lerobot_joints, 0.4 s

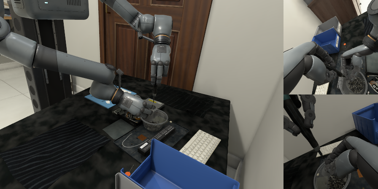R joints 40 30 -74 82 151 32 -18, 575 65 603, 30 81 -50, 94 -35 1, 0, tips 17 37 123, 24 50 124, 6 44 71, -13 40 64. L joints 34 42 -45 105 55 -59 -5, 575 72 724, 3 1 -100, -55 83 0, 8, tips 16 -33 123, 24 -58 124, 6 -58 124, -14 -43 56. Torso joints 526. Base. Camera 883 -468 960, -50 74 -44, 81 59 7
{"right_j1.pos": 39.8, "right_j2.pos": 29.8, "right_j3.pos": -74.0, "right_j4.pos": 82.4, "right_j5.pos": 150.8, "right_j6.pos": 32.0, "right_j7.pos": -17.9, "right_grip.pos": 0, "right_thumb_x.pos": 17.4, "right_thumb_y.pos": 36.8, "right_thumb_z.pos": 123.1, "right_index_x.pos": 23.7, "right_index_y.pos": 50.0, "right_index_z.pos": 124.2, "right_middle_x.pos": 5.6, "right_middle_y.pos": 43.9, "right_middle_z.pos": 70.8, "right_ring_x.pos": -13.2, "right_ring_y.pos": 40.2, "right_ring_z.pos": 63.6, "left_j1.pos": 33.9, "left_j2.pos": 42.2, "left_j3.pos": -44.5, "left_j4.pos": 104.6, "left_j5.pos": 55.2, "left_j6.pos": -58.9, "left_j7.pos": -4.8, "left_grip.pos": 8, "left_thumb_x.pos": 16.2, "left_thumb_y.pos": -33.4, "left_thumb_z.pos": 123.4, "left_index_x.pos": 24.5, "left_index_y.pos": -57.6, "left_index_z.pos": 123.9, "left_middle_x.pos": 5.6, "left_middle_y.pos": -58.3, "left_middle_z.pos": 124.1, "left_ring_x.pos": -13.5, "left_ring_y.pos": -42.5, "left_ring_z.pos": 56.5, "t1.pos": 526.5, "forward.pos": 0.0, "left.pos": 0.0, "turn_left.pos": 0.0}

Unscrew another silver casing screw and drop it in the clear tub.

{"right_j1.pos": 39.8, "right_j2.pos": 29.8, "right_j3.pos": -74.0, "right_j4.pos": 82.5, "right_j5.pos": 150.8, "right_j6.pos": 32.1, "right_j7.pos": -17.9, "right_grip.pos": 0, "right_thumb_x.pos": 17.0, "right_thumb_y.pos": 36.7, "right_thumb_z.pos": 123.0, "right_index_x.pos": 23.7, "right_index_y.pos": 51.0, "right_index_z.pos": 124.2, "right_middle_x.pos": 5.6, "right_middle_y.pos": 43.9, "right_middle_z.pos": 71.1, "right_ring_x.pos": -13.1, "right_ring_y.pos": 40.2, "right_ring_z.pos": 64.0, "left_j1.pos": 32.6, "left_j2.pos": 43.7, "left_j3.pos": -44.0, "left_j4.pos": 106.4, "left_j5.pos": 55.3, "left_j6.pos": -58.8, "left_j7.pos": -4.8, "left_grip.pos": 0, "left_thumb_x.pos": 21.5, "left_thumb_y.pos": -70.4, "left_thumb_z.pos": 105.3, "left_index_x.pos": 22.5, "left_index_y.pos": -37.9, "left_index_z.pos": 114.8, "left_middle_x.pos": 5.6, "left_middle_y.pos": -39.6, "left_middle_z.pos": 113.3, "left_ring_x.pos": -13.4, "left_ring_y.pos": -42.4, "left_ring_z.pos": 56.6, "t1.pos": 526.5, "forward.pos": 0.0, "left.pos": 0.1, "turn_left.pos": 0.0}
